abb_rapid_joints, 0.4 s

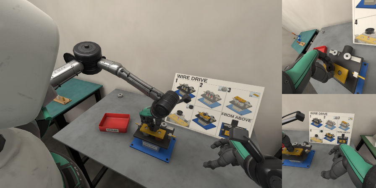R joints 88 80 -89 124 86 -37 48, 454 -159 180, -8 56 -83, 99 14 0, 43, tips 15 7 125, 15 87 126, 6 44 75, -10 41 66, -21 39 60. L joints 110 20 -111 102 85 -103 152, 446 84 135, -1 -2 -100, -29 -96 2, 22, tips 15 -27 124, 24 -64 125, 6 -65 125, -10 -43 56, -22 -41 51. Torso joints 286. Base. Camera 118 -194 569, 58 62 -52, 73 -69 -2
T_ROB_R: MoveAbsJ [88.1,79.9,-89.1,124.5,85.7,-37.3,48.4], vmax, fine, tool0;
T_ROB_R: g_MoveTo 43.2;
T_ROB_R: Set_thumb [15.3,6.9,124.9];
T_ROB_R: Set_index [15.1,86.7,125.7];
T_ROB_R: Set_middle [6.1,43.5,74.7];
T_ROB_R: Set_ring [-9.7,40.7,66.2];
T_ROB_R: Set_little [-21.4,39.3,59.5];
T_ROB_L: MoveAbsJ [109.9,19.6,-111.3,102.3,84.6,-103.3,152.3], vmax, fine, tool0;
T_ROB_L: g_MoveTo 22.3;
T_ROB_L: Set_thumb [15.1,-27.4,123.8];
T_ROB_L: Set_index [23.6,-64.3,124.8];
T_ROB_L: Set_middle [5.7,-65.0,124.8];
T_ROB_L: Set_ring [-9.9,-42.6,56.2];
T_ROB_L: Set_little [-21.8,-41.3,50.8];
Set_torso [285.9];
Set_base [0.0,0.0,0.0];

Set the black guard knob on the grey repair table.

T_ROB_R: MoveAbsJ [87.8,80.0,-88.7,124.7,85.7,-37.4,48.4], vmax, fine, tool0;
T_ROB_R: Set_thumb [15.4,6.6,124.9];
T_ROB_R: Set_index [15.2,86.9,125.7];
T_ROB_R: Set_middle [6.1,43.5,74.8];
T_ROB_R: Set_ring [-9.7,40.7,65.8];
T_ROB_R: Set_little [-21.2,39.3,59.4];
T_ROB_L: MoveAbsJ [114.5,12.9,-117.6,91.4,102.9,-103.1,166.7], vmax, fine, tool0;
T_ROB_L: g_MoveTo 7.6;
T_ROB_L: Set_thumb [16.4,-53.3,114.9];
T_ROB_L: Set_index [21.8,-51.9,120.8];
T_ROB_L: Set_middle [5.5,-52.8,119.8];
T_ROB_L: Set_ring [-10.1,-42.5,56.1];
T_ROB_L: Set_little [-21.2,-41.0,50.9];
